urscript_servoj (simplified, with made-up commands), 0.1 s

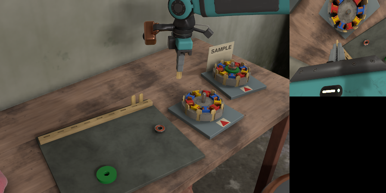R joints 48 3 101 0 76 -38, 480 -459 161, 1 0 -100, 17 99 0, 3. Camera 855 439 710, -22 -79 -57, -96 27 0
servoj([0.8327, 0.0498, 1.7578, 0.0063, 1.3281, -0.6636])
rq_move(249)

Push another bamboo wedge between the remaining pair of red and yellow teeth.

servoj([0.9138, -0.0164, 1.8580, 0.0064, 1.2959, -0.6926])
rq_move(255)
